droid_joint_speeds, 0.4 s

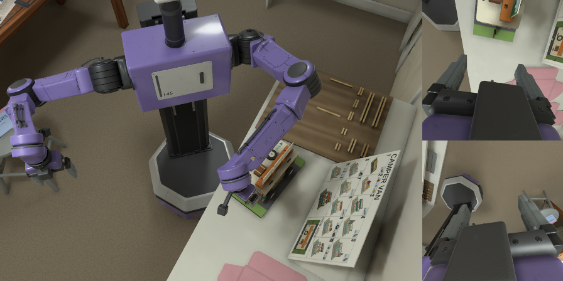R joints 135 108 68 124 -26 -152 82, 329 -460 231, 0 0 -100, 0 -100 0, 94. L joints 116 19 64 83 -28 -108 -144, 516 90 204, -12 15 -98, 81 59 0, 94. Torso joints 740. Base. Camera 918 -74 1298, -48 10 -87, 24 97 -3

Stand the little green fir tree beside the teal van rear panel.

done
